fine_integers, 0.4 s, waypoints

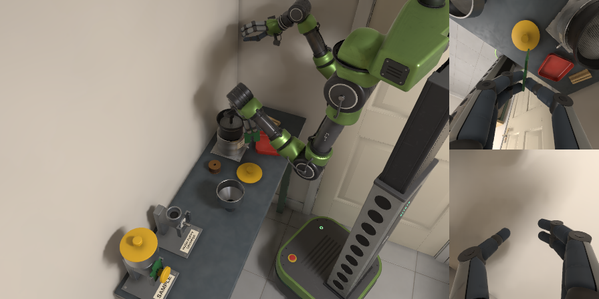R 661 25 512, 63 73 -28, -23 51 83, 45, tips 0 -32 146, 12 31 146, -12 31 146. L 438 213 265, -25 -16 -96, 79 -61 -10, 0, tips 0 8 145, 12 -8 146, -12 -8 147. Base. Camera -268 1051 1376, 48 -46 -75, -70 -71 -1
66091,2532,51243,1823,20637,12626,4549,0,-3186,14550,1152,3074,14640,-1152,3073,14640,43761,21349,26454,27520,13811,-4563,0,0,807,14481,1151,-770,14608,-1151,-752,14654,0,0,0

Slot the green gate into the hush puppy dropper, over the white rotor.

66096,2567,51237,1841,20642,12629,4552,0,-3230,14500,1151,3057,14658,-1152,3057,14658,40181,38807,28120,24321,18579,-4005,0,0,-657,13766,1151,381,14105,-1151,543,14057,-9,-3,-1
